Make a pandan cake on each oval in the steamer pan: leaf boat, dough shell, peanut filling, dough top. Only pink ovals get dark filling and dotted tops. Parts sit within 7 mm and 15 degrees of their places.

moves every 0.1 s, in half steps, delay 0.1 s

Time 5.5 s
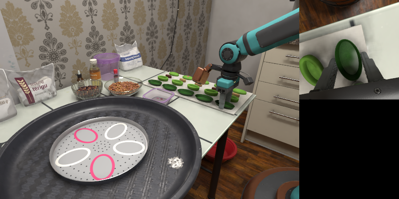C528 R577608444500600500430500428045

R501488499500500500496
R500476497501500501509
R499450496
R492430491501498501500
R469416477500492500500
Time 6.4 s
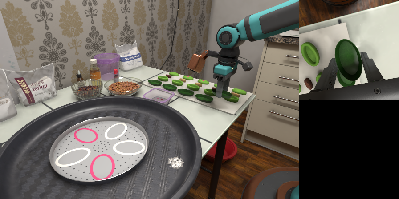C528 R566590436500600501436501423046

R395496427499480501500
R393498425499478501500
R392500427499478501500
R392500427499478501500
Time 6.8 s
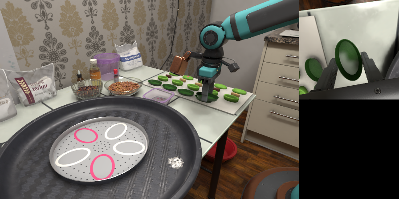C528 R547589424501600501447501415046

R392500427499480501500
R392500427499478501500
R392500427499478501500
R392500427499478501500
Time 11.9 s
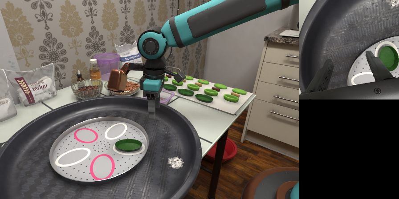C528 R505589405499600500473499404065

R595498597501524499500
R595498597501524499500
R595500597501522499500
R595500597501522499500
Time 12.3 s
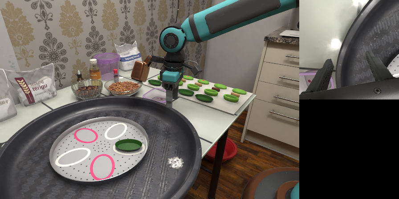C528 R521589422499600500460499409065

R595500597501522499500
R595500597501524499500
R597498596503522500500
R597500596501522499500
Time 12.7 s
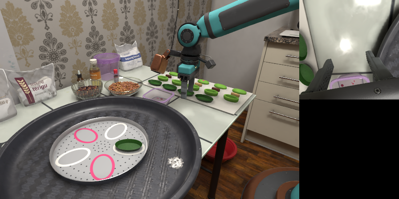C528 R538589439500600499447499415065

R594506596501522499500
R590514591501522499500
R576530577501518499500
R559542557501514499500
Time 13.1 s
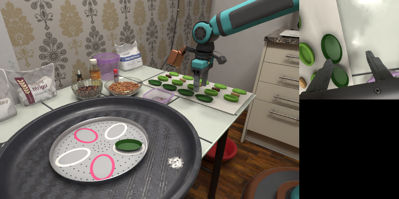C528 R554592454499600499436499423065

R534546534
R517536517
R504520504
hold
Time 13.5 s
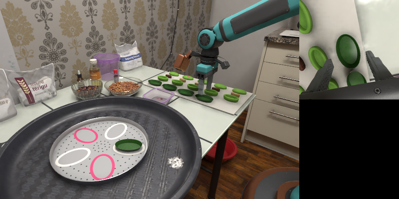C528 R558599459500600500434500425065

hold
R501498499
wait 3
R500498497
hold
hold
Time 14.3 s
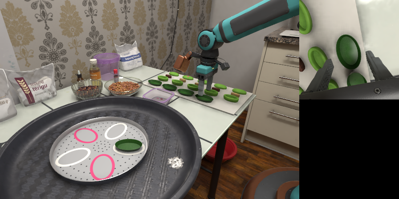C528 R558599459500600500434500425065

R500498497
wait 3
R503510500
R503522500501500501500
R503534500
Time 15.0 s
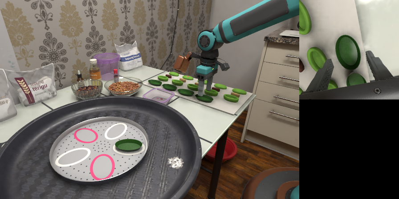C528 R558601459500600500434500425065

R503536500
R503532500
R501524499500500500493
R501514499
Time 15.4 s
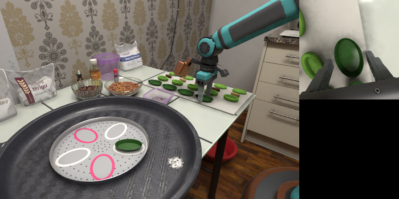C528 R558607459500600500434500425062

R500508500
R500502500
hold
hold
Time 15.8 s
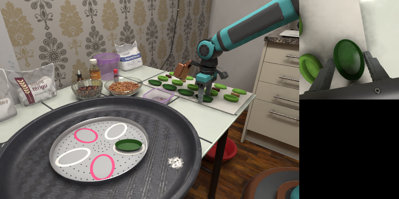C528 R558608459500600500434500425058

R501498499500500500491
R501498499
hold
hold
R501498499500500500492
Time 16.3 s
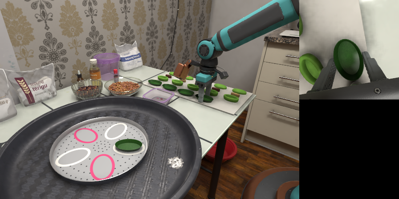C528 R558608459500600500434500425051

hold
hold
hold
hold
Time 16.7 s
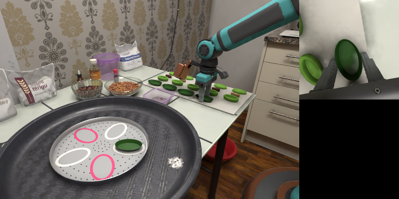C528 R558608459500600500434500425045

hold
R500486497
R500470497
R497442494
R489422486500502500500
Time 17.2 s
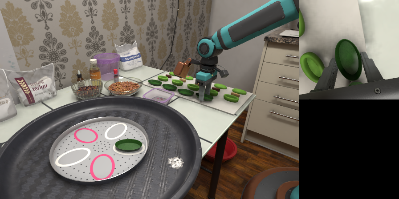C528 R558604459500600500434500425045

R466416463500506500500
R443422439500510500500
R423448416500514500500
R413472406500516500500
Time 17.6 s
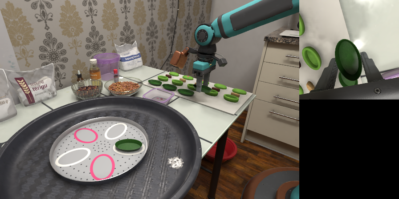C528 R550591450500600500430500428045

R408490400500518500500
R406496399499518501500
R405498397499518501500
R406500399499518501500
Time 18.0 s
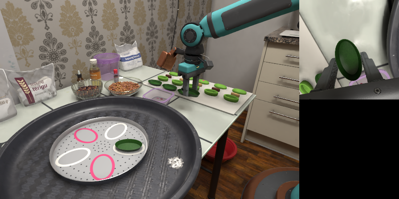C528 R533589433500600501423501436045

R406500399499518501500
R406500399499518501500
R406498399499518501500
R406500399499518501500
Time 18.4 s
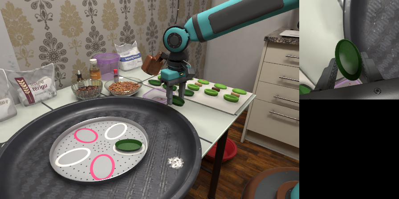C528 R516589415500600501416501445045

R405500400499518501500
R405500400499518501500
R403500399499518501500
R406500399499518501500
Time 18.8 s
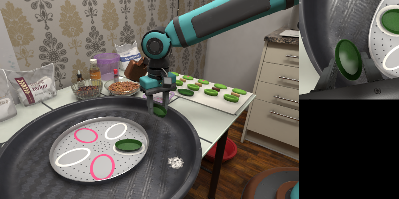C528 R499589398500600501411500455045

R406500399499518501500
R405500400499518501500
R405502400500518500500
R406504401500518500500
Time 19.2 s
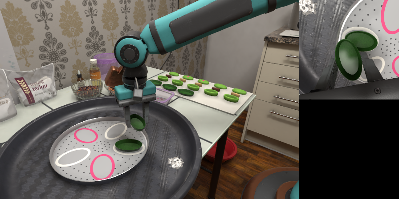C528 R482590380500600501406500465045

R409512401499518501500
R413522406499516501500
R429538421499514501500
R445548441497510500500
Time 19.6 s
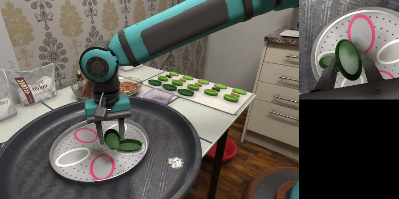C528 R466594363500600501403501475045

R468546467499506501500
R486536486
R499520496
hold
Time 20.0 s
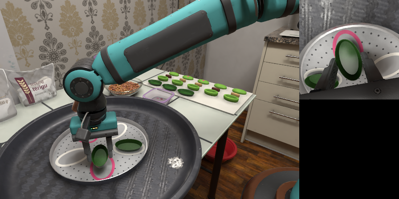C528 R462601359500600501403500477045

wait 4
R501496501
R501496504
hold
hold
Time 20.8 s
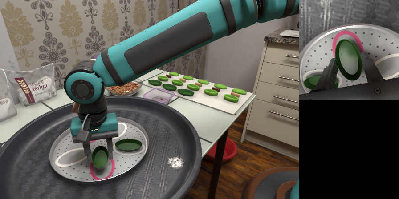C528 R462601359500600501403500477045

R503496500
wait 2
R503510500
R504522499499502499500
R504530499
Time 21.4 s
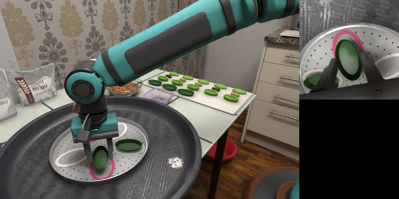C528 R462603359500600500403500477045

R503528500
R503520500
R503514500
R503506500
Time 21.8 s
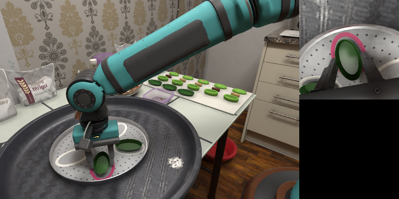C528 R462607359501600500402501478045

R501502501499500501520
hold
hold
hold
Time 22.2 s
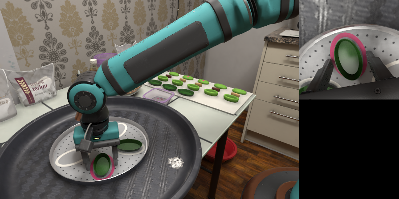C528 R462608359500600499402500478065

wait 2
R503486500
R504470501
R507442507500498500500
R514422517500496500500
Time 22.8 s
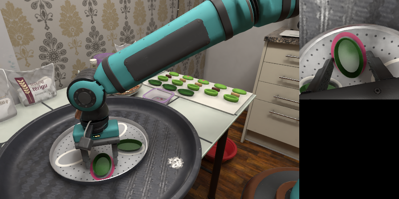C528 R462604359500600499403500478065

R531414546500492500500
R549422573501488501500
R565446598500484500500
R575468608500482500500
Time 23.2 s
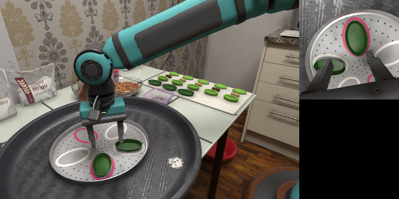C528 R470591370500600500404500472065

R577484613500482500500
R578494614503480500500
R578496614503480500500
R578498614501480499500
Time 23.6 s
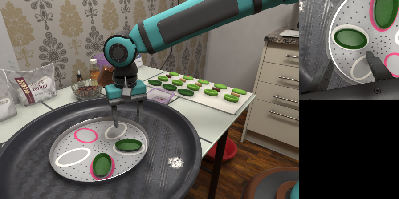C528 R483589390500600500408500460065

R578498614500482500500
R578498614500482500500
R577496615501482501500
R578496614503480500500
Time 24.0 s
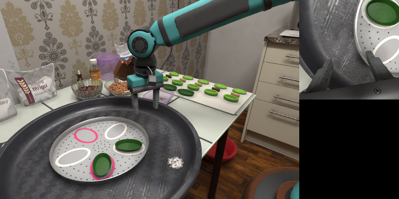C528 R497589410500600499413499450065

R577498615503480500500
R578498614501480499500
R577498615501482499500
R577498615501482499500
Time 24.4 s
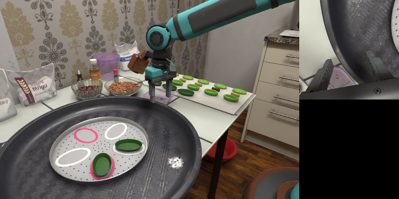C528 R510589430500600499420499440065

R577498615503482500500
R578498614503480500500
R578498614501480499500
R575500614501480499500
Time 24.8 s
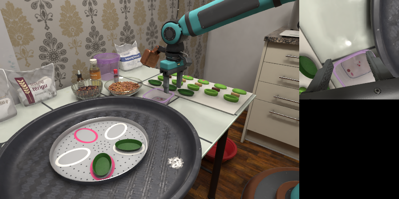C528 R524589450500600500428500431065

R575504614500482500500
R572512608501482501500
R563528593501484499500
R546542570501488499500
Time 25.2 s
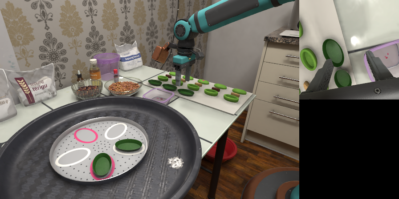C528 R537591470499600500436499423065

R526546541
R513536519
R504520504
hold
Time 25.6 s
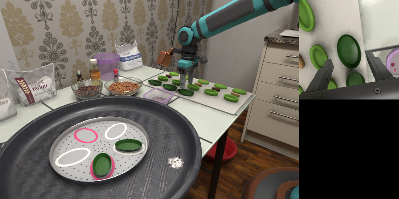C528 R540599475500600499438500422065

hold
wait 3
R500498497
R500498494
hold
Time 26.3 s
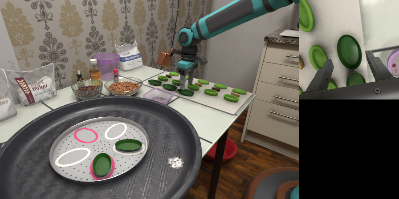C528 R540599475500600500438500422065

hold
hold
R500510500500498500500
R500522500
R500534500
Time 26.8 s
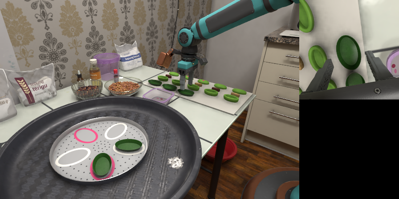C528 R540600475500600500438500421065

R500536500500498500500
R500532500
R500524500501498501492
R501514499
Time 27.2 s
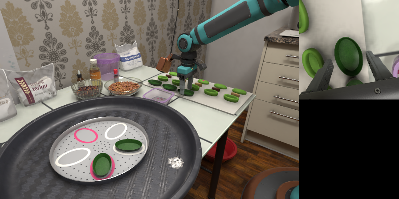C528 R540606475500600500439500421065

R501508499
hold
hold
hold
